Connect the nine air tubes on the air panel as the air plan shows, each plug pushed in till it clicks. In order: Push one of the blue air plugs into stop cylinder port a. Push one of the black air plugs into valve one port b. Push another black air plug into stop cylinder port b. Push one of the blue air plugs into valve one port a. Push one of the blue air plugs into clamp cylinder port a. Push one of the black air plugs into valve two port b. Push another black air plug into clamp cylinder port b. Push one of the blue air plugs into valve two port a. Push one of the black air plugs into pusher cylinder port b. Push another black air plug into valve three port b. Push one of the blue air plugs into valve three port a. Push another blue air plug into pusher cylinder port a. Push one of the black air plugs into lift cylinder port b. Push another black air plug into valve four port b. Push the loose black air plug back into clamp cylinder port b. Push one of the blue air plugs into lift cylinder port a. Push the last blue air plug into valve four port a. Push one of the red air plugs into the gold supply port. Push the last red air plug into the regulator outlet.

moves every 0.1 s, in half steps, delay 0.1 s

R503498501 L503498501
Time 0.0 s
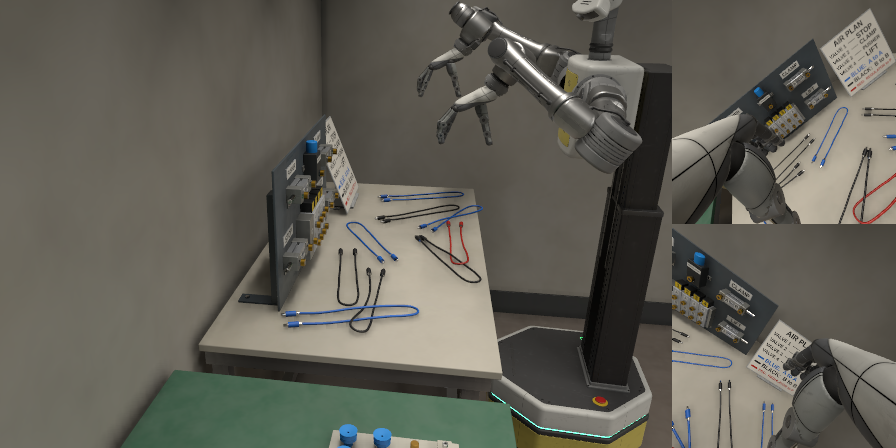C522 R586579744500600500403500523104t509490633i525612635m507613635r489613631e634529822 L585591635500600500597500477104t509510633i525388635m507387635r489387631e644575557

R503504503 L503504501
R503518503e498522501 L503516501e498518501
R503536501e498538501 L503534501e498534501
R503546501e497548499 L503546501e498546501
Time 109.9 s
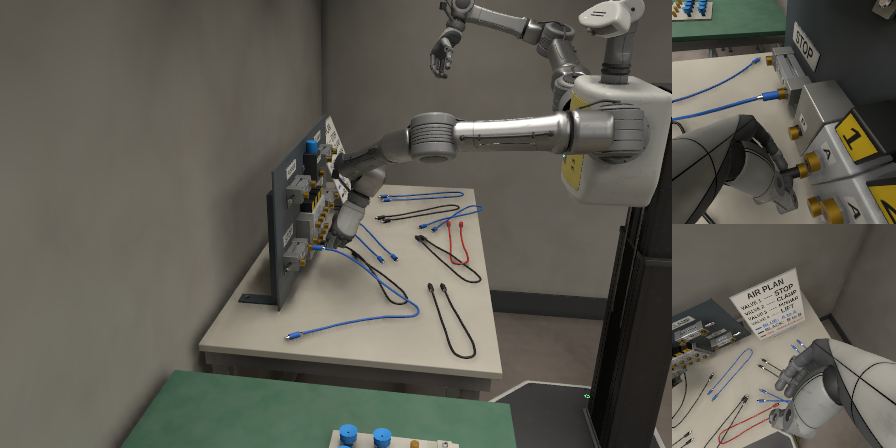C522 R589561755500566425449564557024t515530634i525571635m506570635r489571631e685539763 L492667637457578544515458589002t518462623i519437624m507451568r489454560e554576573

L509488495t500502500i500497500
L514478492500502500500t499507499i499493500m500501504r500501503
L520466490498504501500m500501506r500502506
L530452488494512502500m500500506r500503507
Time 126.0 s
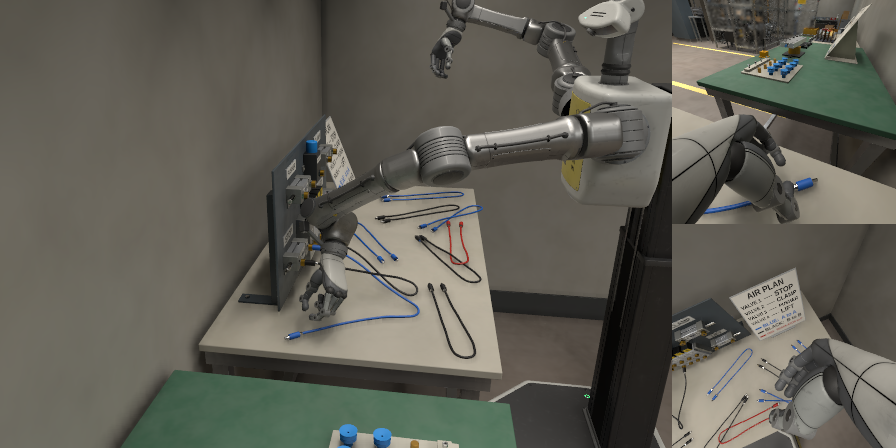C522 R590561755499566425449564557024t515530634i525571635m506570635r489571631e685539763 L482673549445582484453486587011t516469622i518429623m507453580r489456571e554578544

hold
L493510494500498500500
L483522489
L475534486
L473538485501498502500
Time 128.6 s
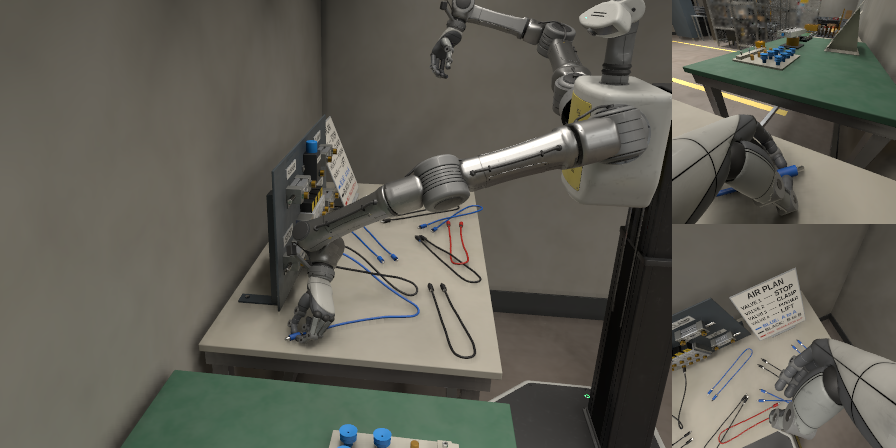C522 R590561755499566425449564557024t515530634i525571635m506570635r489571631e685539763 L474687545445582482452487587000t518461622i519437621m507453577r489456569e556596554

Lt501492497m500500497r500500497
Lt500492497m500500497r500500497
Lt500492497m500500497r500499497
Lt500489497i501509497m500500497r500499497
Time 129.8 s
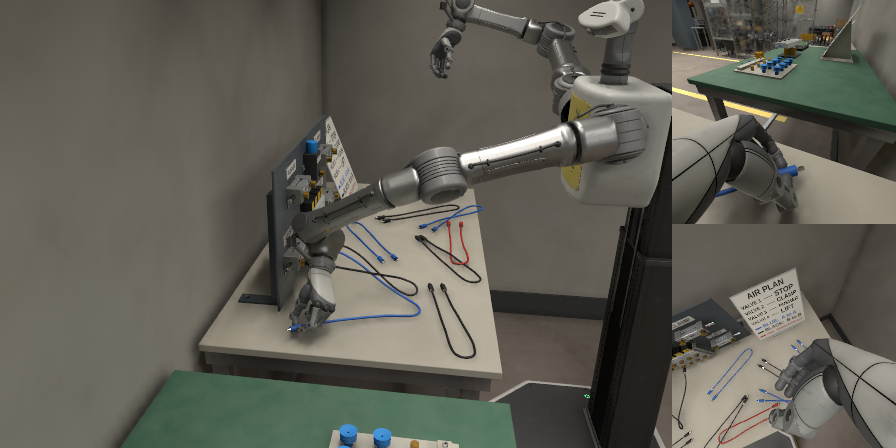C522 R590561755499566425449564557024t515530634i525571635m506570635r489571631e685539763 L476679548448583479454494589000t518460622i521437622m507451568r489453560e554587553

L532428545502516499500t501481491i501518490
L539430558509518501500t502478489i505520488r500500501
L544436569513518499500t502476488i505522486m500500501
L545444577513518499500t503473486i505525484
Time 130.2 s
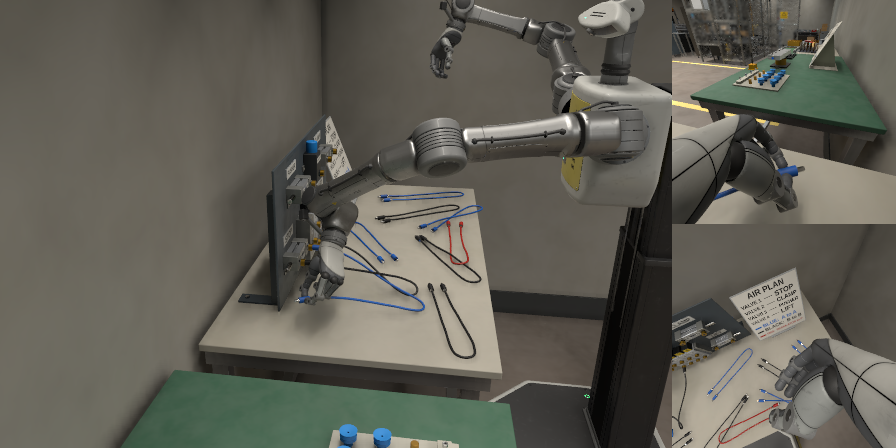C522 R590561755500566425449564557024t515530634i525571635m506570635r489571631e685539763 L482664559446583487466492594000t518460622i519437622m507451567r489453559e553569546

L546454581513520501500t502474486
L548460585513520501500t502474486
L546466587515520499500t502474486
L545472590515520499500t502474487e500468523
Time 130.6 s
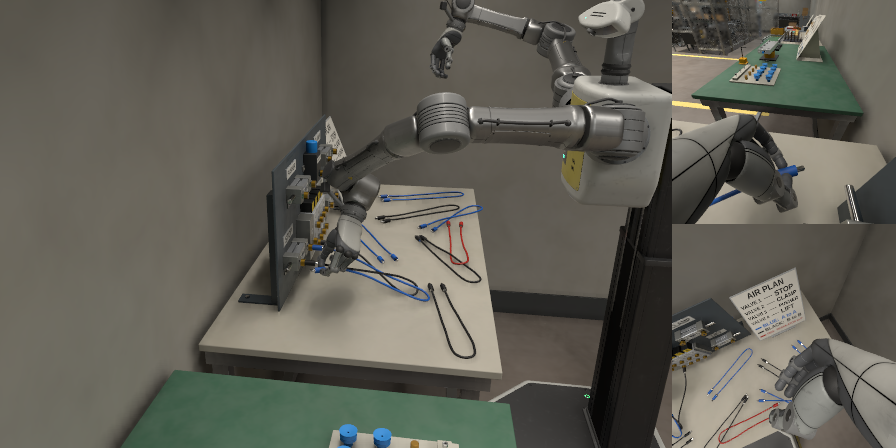C522 R590561755500566425449564557024t515530634i525571635m506570635r489571631e685539763 L492655577444583503480483596000t518460622i519437622m507451568r489453560e554559546

L544478592515520499500t502474487e500474528
L542480593515520499500t502474487e499484530
L539484594515520499500t502475488i505523486e498496529
L535490596514520497500t501480491i504518489m500500499e497502537
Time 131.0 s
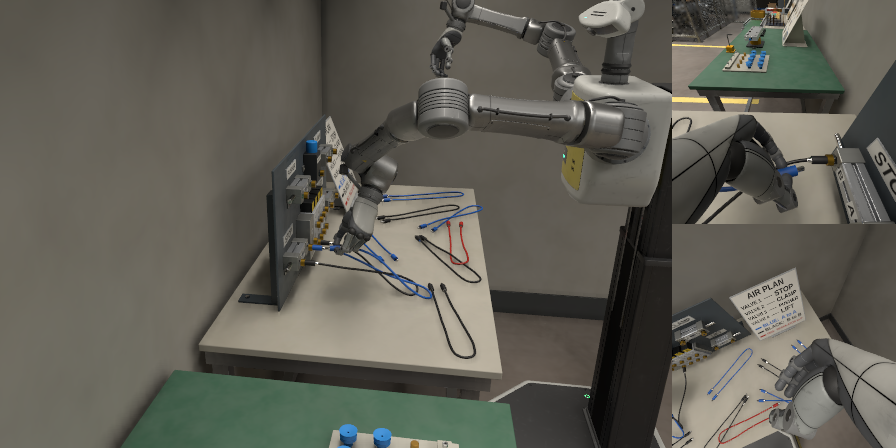C522 R590561755500566425449564557024t515530634i525571635m506570635r489571631e685539763 L500651597446582519494474596000t518460622i519438622m507451568r489453560e554554552

L529496598514520497500t500485494i503514493r500500499
L520498597514520497500t500489496i502511495
L508502593512520498500t500486494i503514493
L496506585512518498500t500482493i502517491
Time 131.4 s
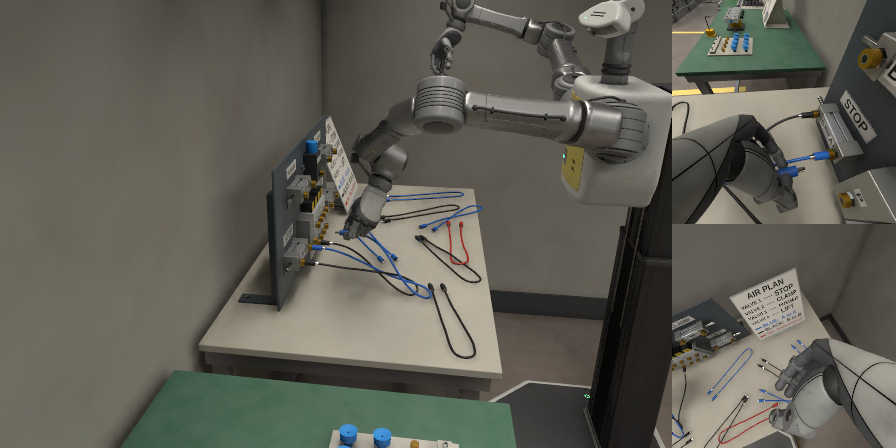C522 R590561755500566425449564557024t515530634i525571635m506570635r489571631e685539763 L505650621452580535508464593000t518460622i520437623m507451567r489453559e553556561

L484510570510516498500t501479491i503519489m500500501r500500501
L477512556510512498500t501477489i501521486
L473510536t502474486i498522485
L476506520504502500500t503473485i503524483
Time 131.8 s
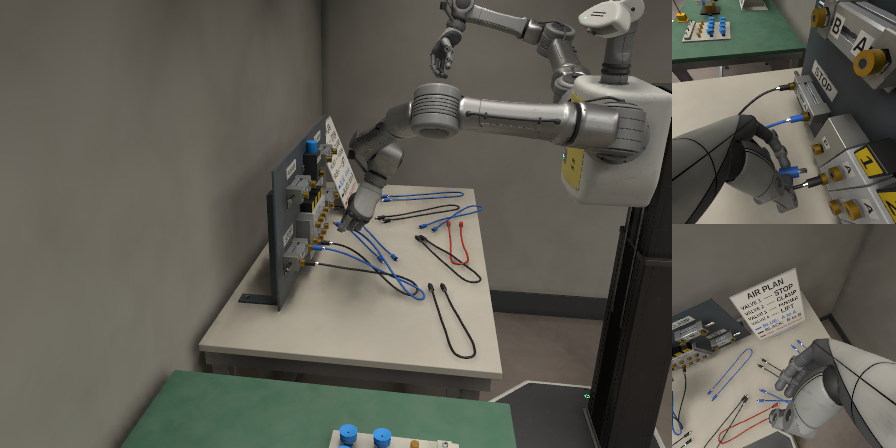C522 R590561755500566425449564557024t515530634i525571635m506570635r489571631e685539763 L502653634457579543515459590000t518460622i521438623m507451568r489453560e553561568

L482504509t503473486i504524484
L489502504t502475488i504522486
Lt501480491i503518489m500500499r500500499
L499498498t500486494i502513493m500500498
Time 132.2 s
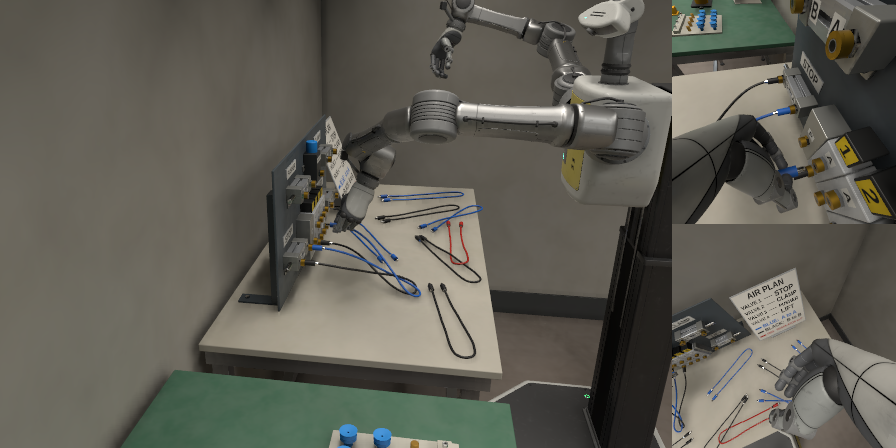C522 R590561755500566425449564557024t515530634i525571635m506570635r489571631e685539763 L498654637457579544515458590000t518460622i519438622m507451568r489453560e553563569

Lt500488496i501510495m500500499
Lt501488495
Lt500488495m500500501
Lt500488495i502511494r500500501
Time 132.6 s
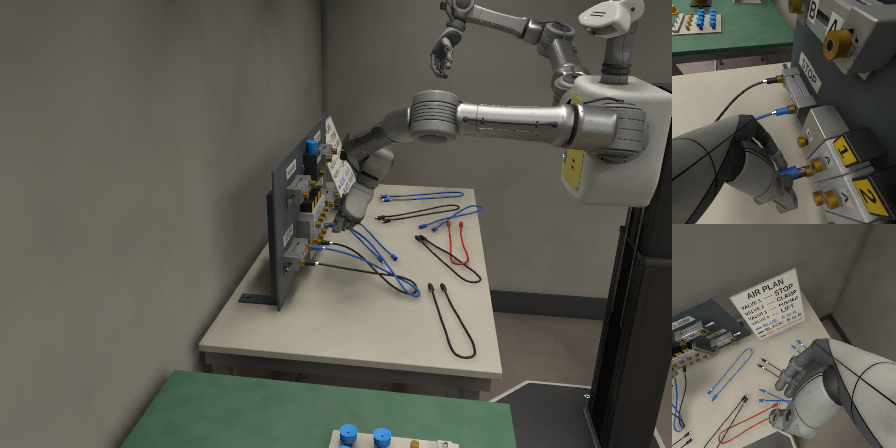C522 R590561755499566425449564557024t515530634i525571635m506570635r489571631e685539763 L498654637457579544515458589000t518460622i519437623m507451566r489453559e553563569

Lt500488495
L501498497t500488495
L497498499t500488495
L493500498t500488496
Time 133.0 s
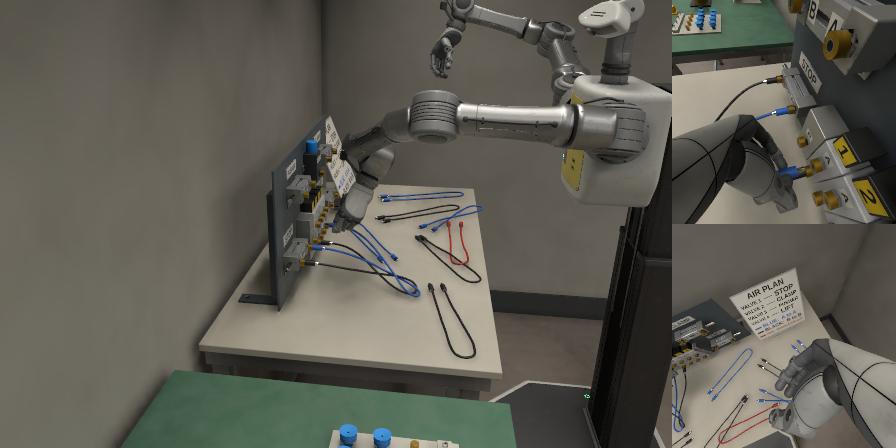C522 R590561755499566425449564557024t515530634i525571635m506570635r489571631e685539763 L498654637457579544515458589000t518460622i519437623m507451567r489453560e553564569

L489500500t500488496
L487500501t500488496
L489500500t500488495
L491500499t500488495
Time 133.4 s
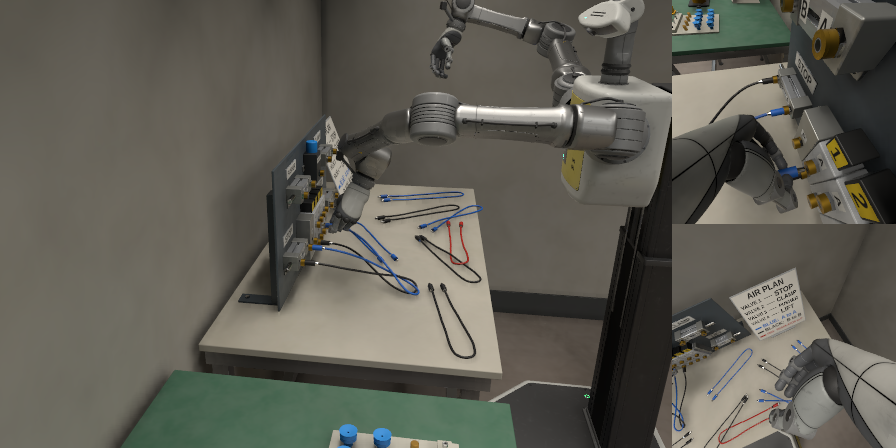C522 R590561755500566425449564557024t515530634i525571635m506570635r489571631e685539763 L495654637457579544515458589000t518460622i519437623m507451567r489453560e553565570

L496498500t500488495
L496498500t500488495
L497498499t500485494i503514492
Lt501482493i504516491
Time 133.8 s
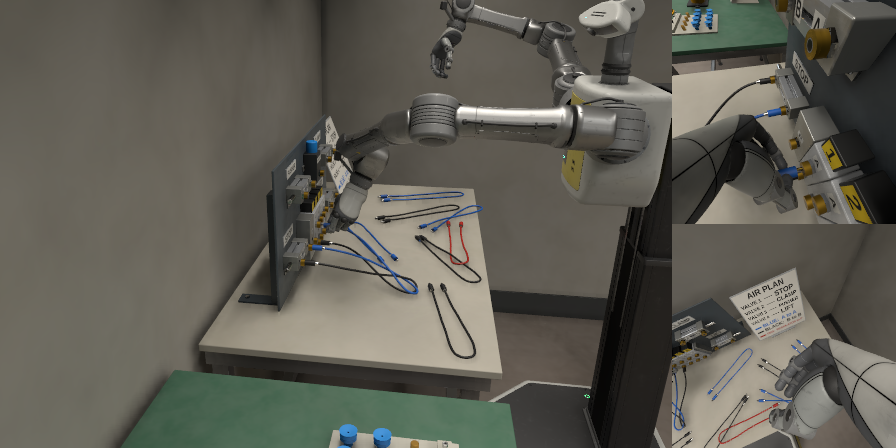C522 R590561755499566425449564557024t515530634i525571635m506570635r489571631e685539763 L494654637457579544515458589000t518460622i519438622m507451567r489453560e553565571

Lt501480491i504519489
Lt501478489i501521486
Lt502474486i496523484
Lt502474486i502525482
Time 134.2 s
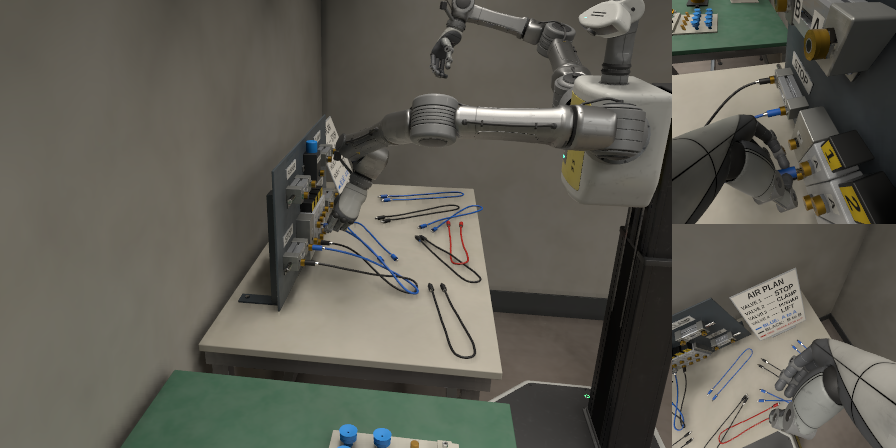C522 R590561755500566425449564557024t515530634i525571635m506570635r489571631e685539763 L494654638457578544515458589000t518460622i520437623m507451567r489453560e553565571

Lt502474486i504525483
Lt503473486
Lt503473486
Lt503473486
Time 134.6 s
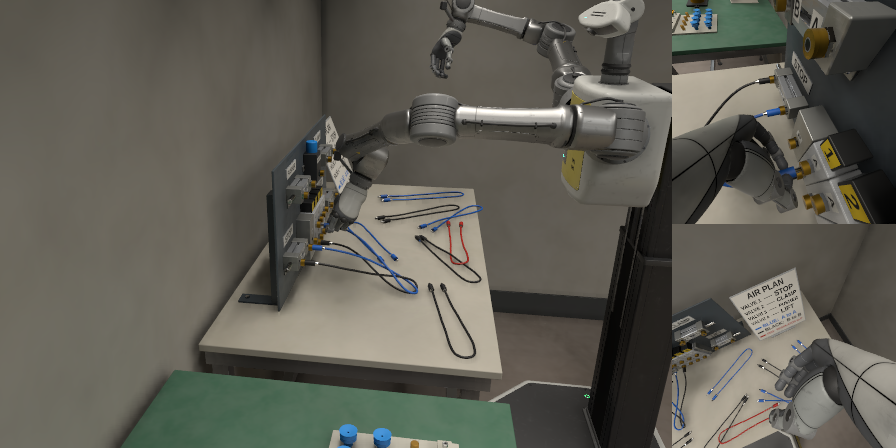C522 R590561755499566425449564557024t515530634i525571635m506570635r489571631e685539763 L494654638457578544515458589000t518460622i520438623m507451567r489453560e553565571

L501498497t503473486
L502496499t503473486
L501496502t503473486
L499494503t503473486
L494494502t502476488i504522485
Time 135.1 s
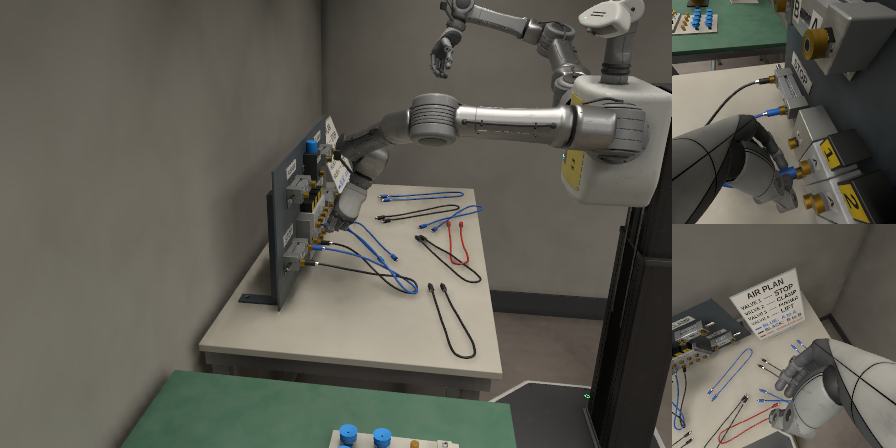C522 R590561755500566425449564557024t515530634i525571635m506570635r489571631e685539763 L494654638457579544515458590000t518460622i520438623m507451567r489453560e553565571

L488494502t503473486i505525483
L485494501t503473486
L485494501t503473486
L485494501t503473486
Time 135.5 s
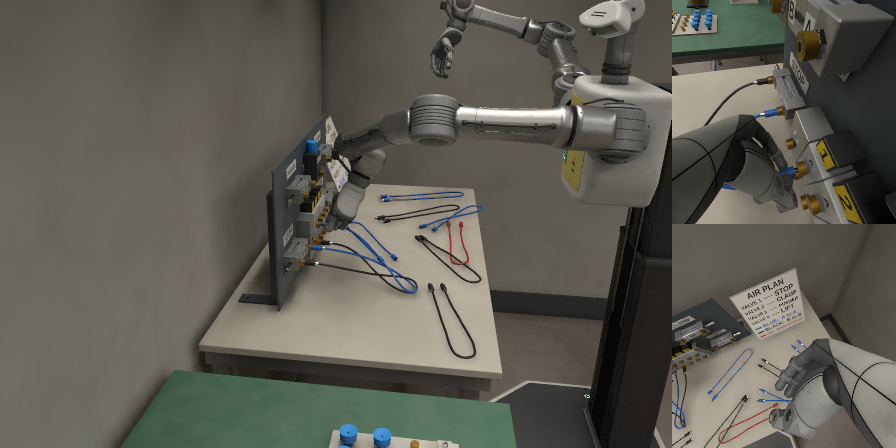C522 R590561755499566425449564557024t515530634i525571635m506570635r489571631e685539763 L492654638457579544515458590000t518460622i519438623m507451567r489453560e554566572

Lt503473487
Lt503473487
Lt503473487
Lt503473487
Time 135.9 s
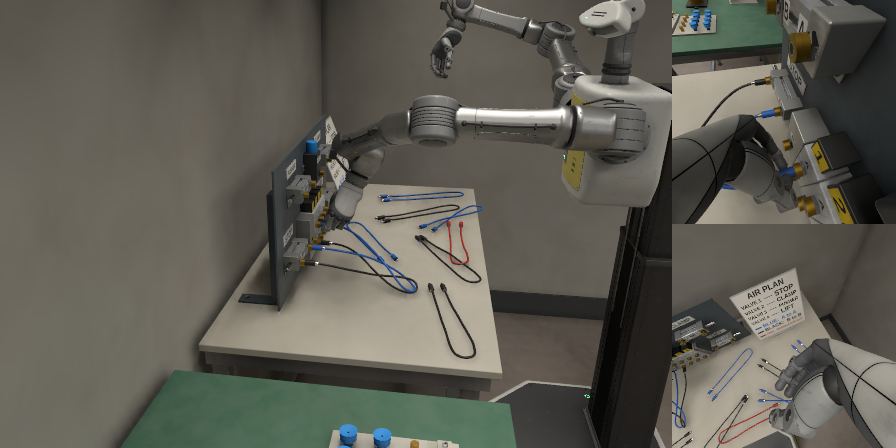C522 R590561755500566425449564557024t515530634i525571635m506570635r489571631e685539763 L491653638457579544515458590000t518460622i519437623m507451567r489453560e554566573

Lt502481492i504519489
L499496498t500494498i501506497
L502498495t500501500i500499500
hold
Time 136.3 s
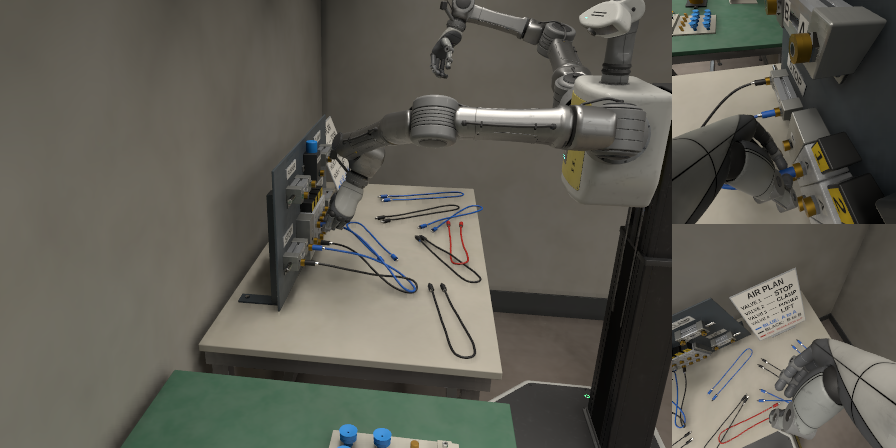C522 R590561755500566425449564557024t515530634i525571635m506570635r489571631e685539763 L491653638457578544515458589001t518461622i519437623m507451567r489453560e554566572

L503496497t500501500i500499500
L507494495t500501500i500499500
L514490492t499504500i499496500
L524482489t499508500i499493500m500501504r500502504
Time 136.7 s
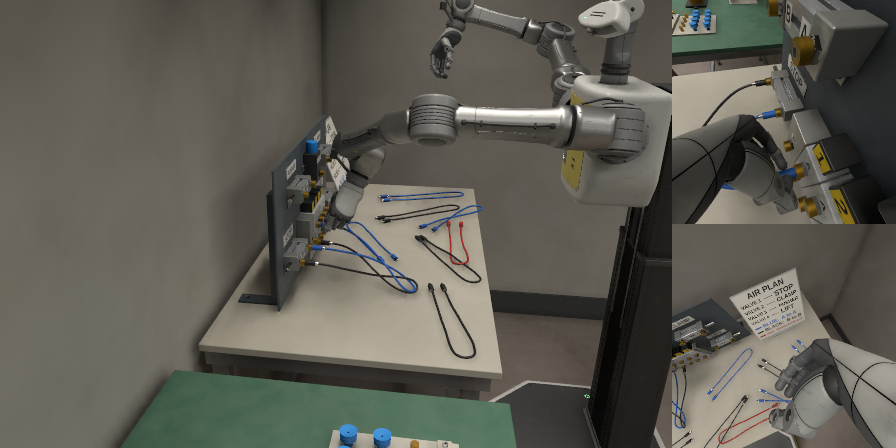C522 R590561755500566425449564557024t515530634i525571635m506570635r489571631e685539763 L492653637457578544515458589003t518462622i519435623m507451567r489453560e553565571

L536474488500496500500m500502508r500501505
L553468488498488501500m500501509r500501506
L569466490494478500500i500499501m500501508r500501506
L587466498492470501500m500500505r500501505
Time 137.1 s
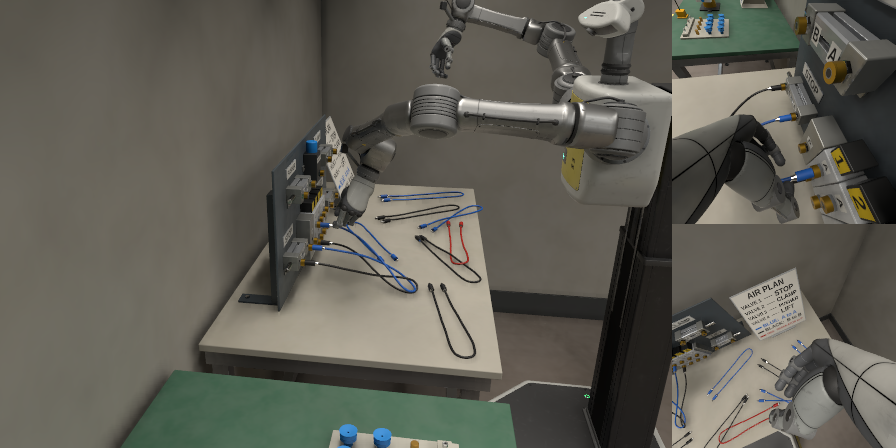C522 R590561755500566425449564557024t515530634i525571635m506570635r489571631e685539763 L504646635451579537506460592012t516469622i518429624m507453577r489455568e554558569

L598470505489462500500r500502504
L608478512487458499500m500500502
L610486518487454499500
L612494523487454499500r500500501
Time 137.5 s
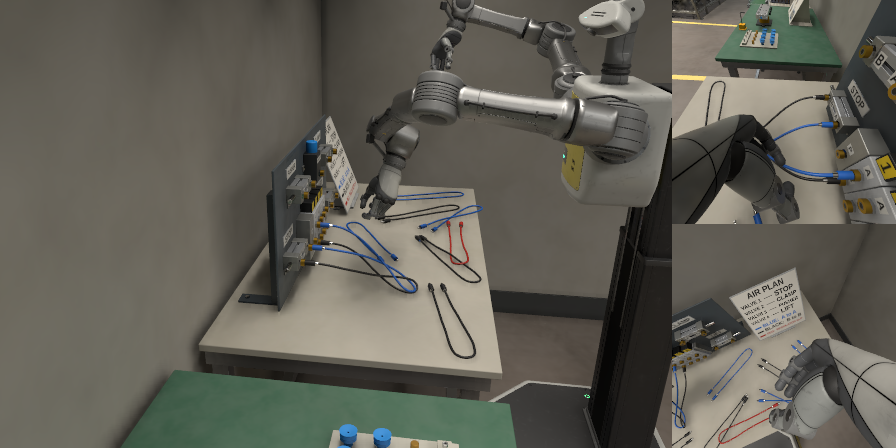C522 R590561755500566425449564557024t515530634i525571635m506570635r489571631e685539763 L523642637444581518482466592012t516469622i518429624m507453580r489457571e556554580

L611500528486452497500e522520586
L608504531486454497500
L607508534488454496500
L606516536489454494500
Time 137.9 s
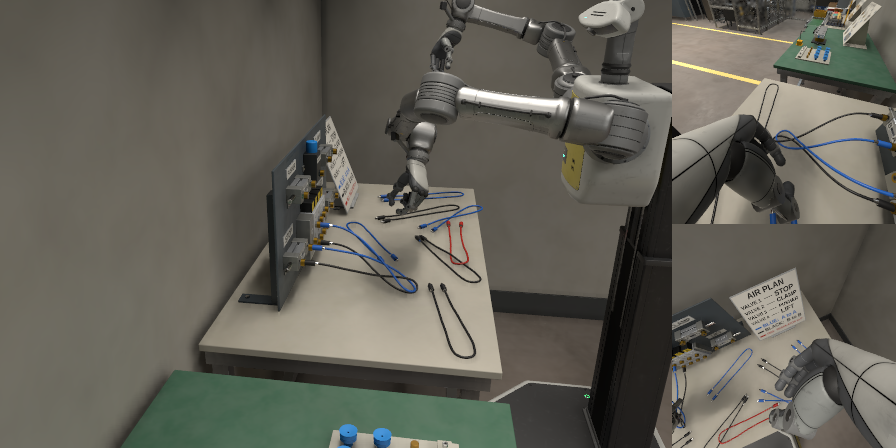C522 R590561755500566425449564557024t515530634i525571635m506570635r489571631e685539763 L545643642443582492452475584012t516469622i518429624m507453580r489456571e561559596

L606520536488452492500
L604524537488452492500e536544572
L600528537491454493500e537546567
L596534538493454492500e533568552
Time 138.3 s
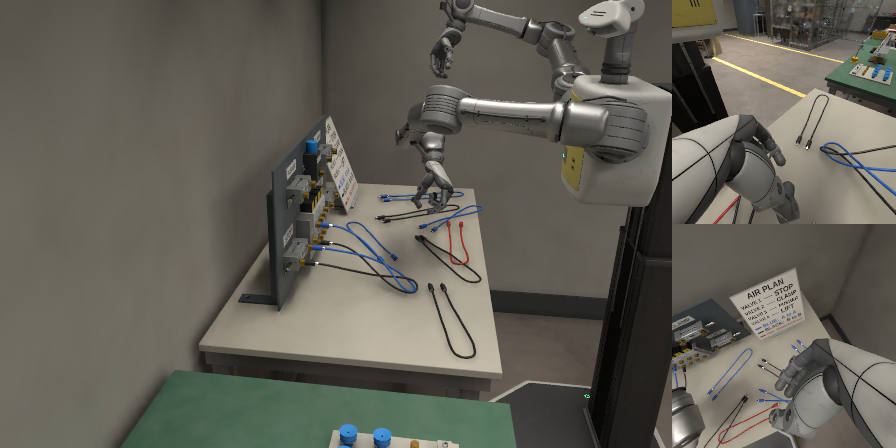C522 R590561755500566425449564557024t515530634i525571635m506570635r489571631e685539763 L569649650456583465423485562012t516469622i518429624m507453580r489456571e567568609

L596540538492454490500e534584543
L591544536494454490500
L586552533494456490500
L576560531496458489500
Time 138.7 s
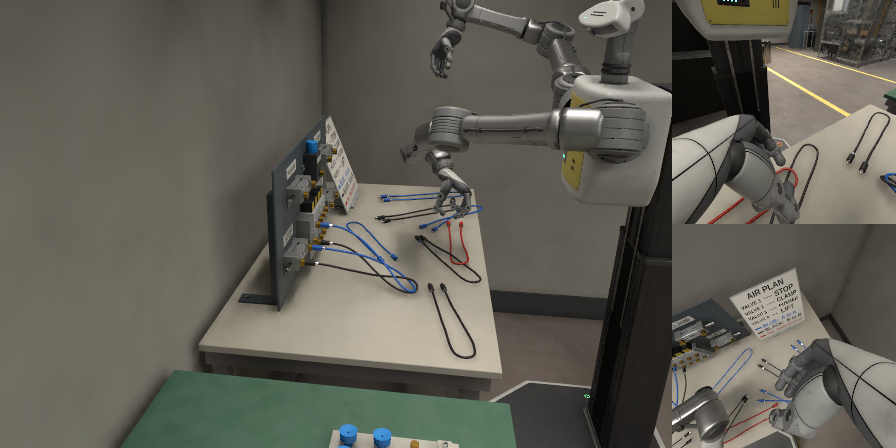C522 R590561755500566425449564557024t515530634i525571635m506570635r489571631e685539763 L586657656474583451408493538012t516469622i518429624m507453580r489456571e573585616

L566566526496462491500
L548562520500468494500
L535554512500478496500
L523540508500486496500
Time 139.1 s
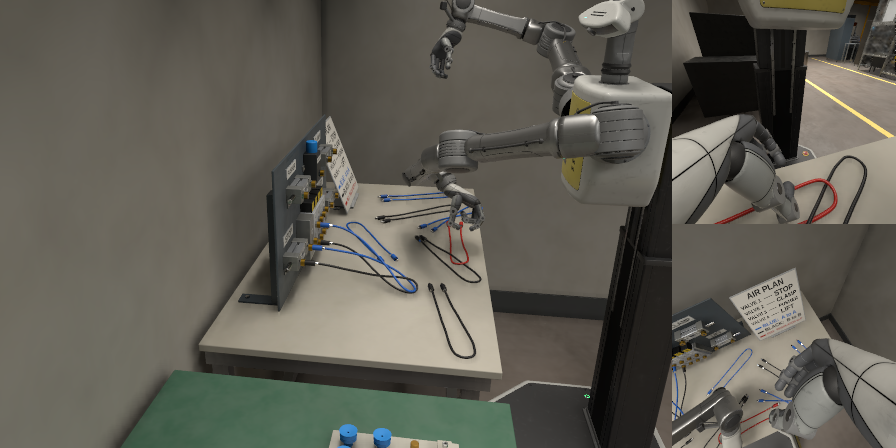C522 R590561755499566425449564557024t515530634i525571635m506570635r489571631e685539763 L598671661491582444401499515012t516469622i518429624m507453580r489456571e580598619

L512526504501492497500
L506512500
L503502497
hold
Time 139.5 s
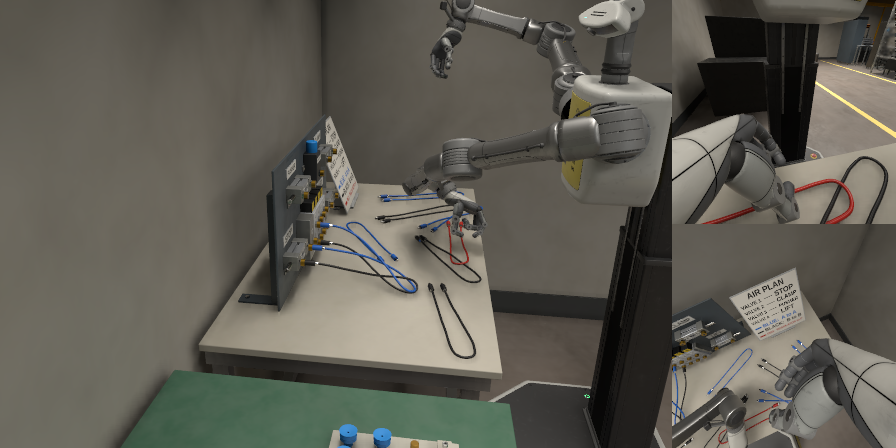C522 R590561755499566425449564557024t515530634i525571635m506570635r489571631e685539763 L599673662493583444401500512012t516469622i518429624m507453580r489456571e581601619

hold
L500506489
L500514478
L499522470
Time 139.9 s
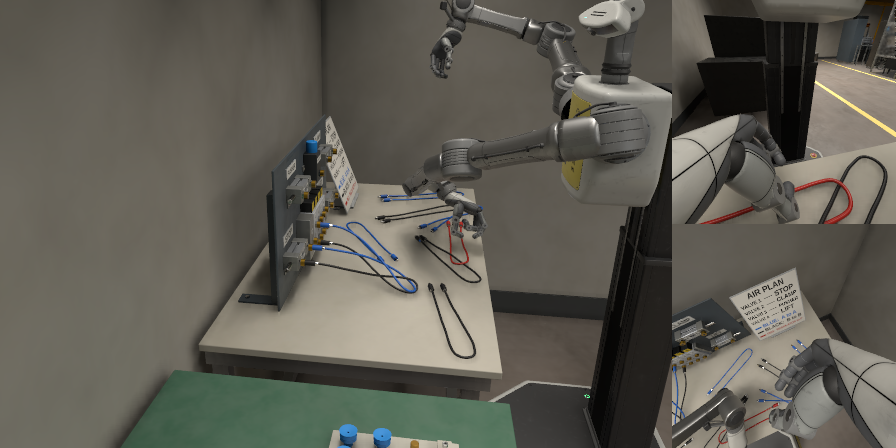C522 R590561755499566425449564557024t515530634i525571635m506570635r489571631e685539763 L599675660493583444401500512012t516469622i518429624m507453580r489456571e580602617

L498526467
L496528467
L499528475
L501524485
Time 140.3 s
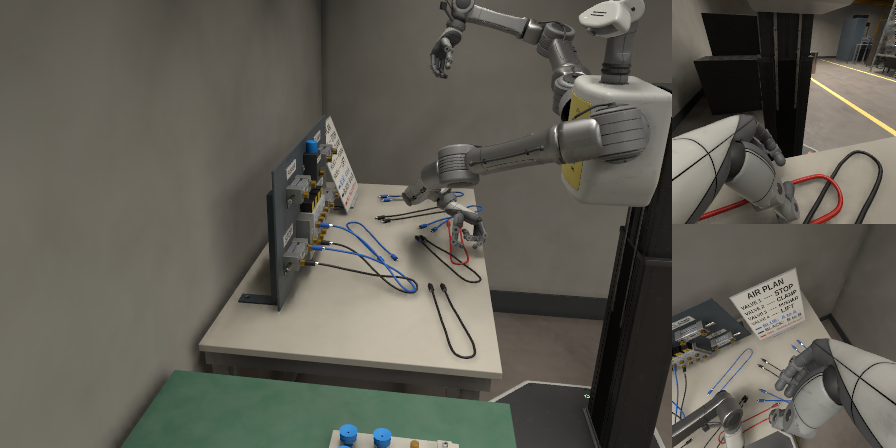C522 R590561755500566425449564557024t515530634i525571635m506570635r489571631e685539763 L598681654493583444401500512012t516469622i518429624m507453580r489456571e578605613

L502520493
L503518497
L501516497
L501514497
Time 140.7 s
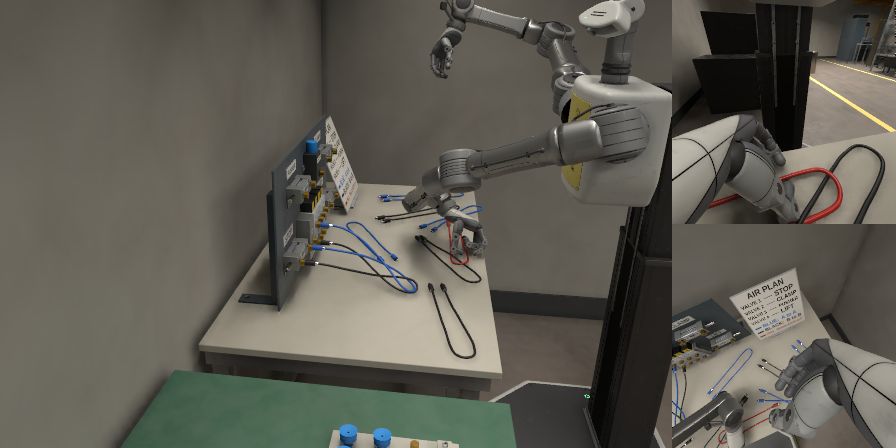C522 R590561755499566425449564557024t515530634i525571635m506570635r489571631e685539763 L598685653493583444401500512012t516469622i518429624m507453580r489456571e580608613

L501510497
L504506499
hold
Lt501497500i500503500
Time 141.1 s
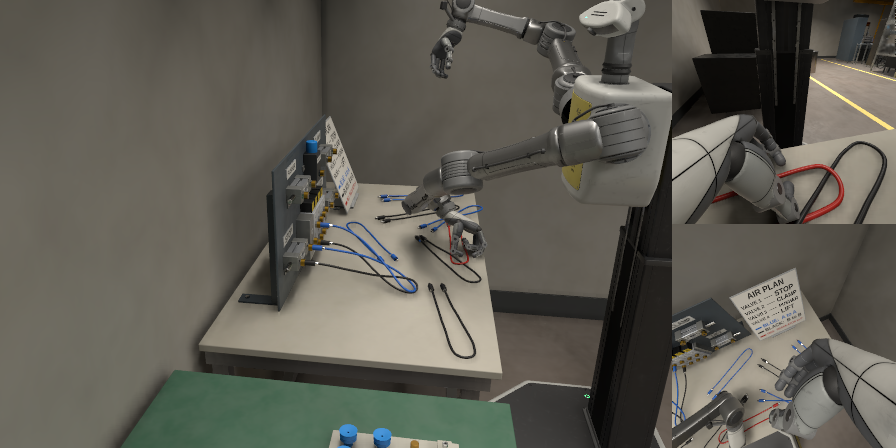C522 R590561755499566425449564557024t515530634i525571635m506570635r489571631e685539763 L598686653493583444401500512011t517469622i518430623m507453580r489456571e580608614

L501504497i500505500
Lt501496500
Lt500497501i500504501
Lt500497501i500504501
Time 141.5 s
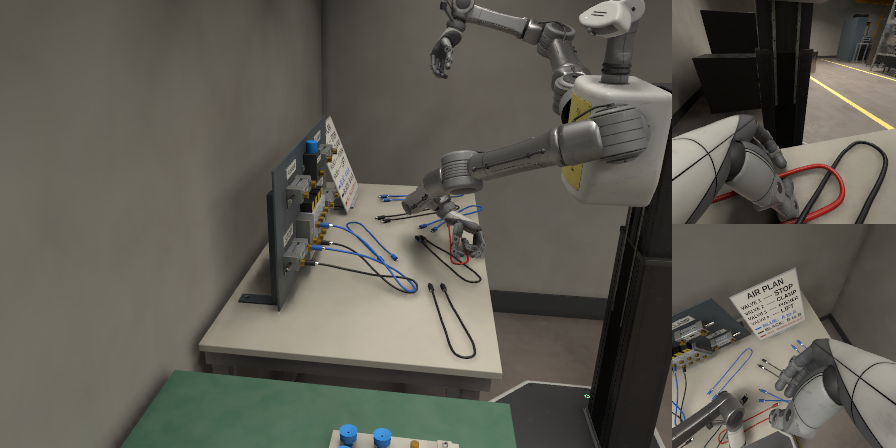C522 R590561755499566425449564557024t515530634i525571635m506570635r489571631e685539763 L598686654493583444401500512006t517466621i519434623m507453580r489456571e580608614

Lt500497501i500504501
Lt500496501i500505501
Li500505500
Lt501496500i501505500
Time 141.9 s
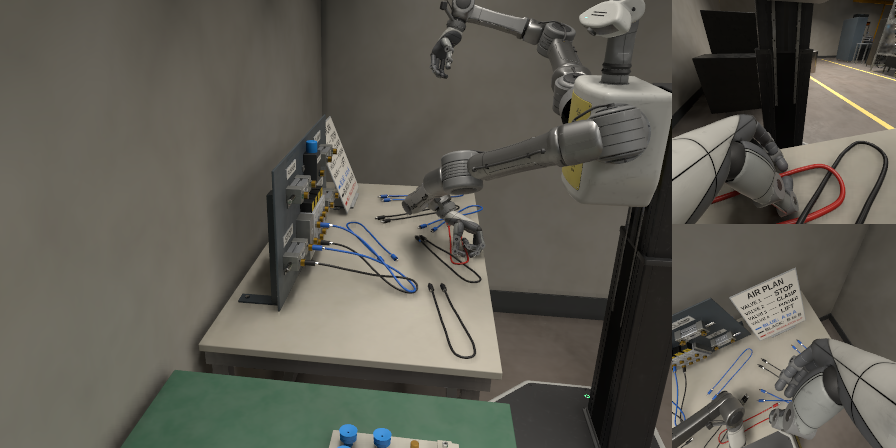C522 R590561755499566425449564557024t515530634i525571635m506570635r489571631e685539763 L598686654493583444401500512000t518462622i519440624m507453580r489456571e580608614

Lt501496500i501505500
hold
Li500505499
Lt500498499i500503498
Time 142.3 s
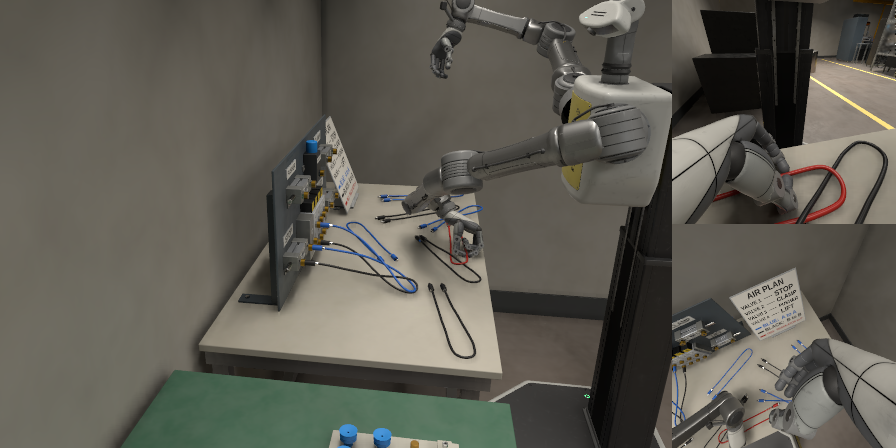C522 R590561755499566425449564557024t515530634i525571635m506570635r489571631e685539763 L598686654493583444401500512000t518461622i519442624m507453580r489456571e580608614

Lt501494498i501506497m500500498r500500498
Lt501490497i502510495m500500496r500500497
Lt501489497i502510495r500500497
Lt501490497m500500497r500500497
Lt501490497m500500497r500500497
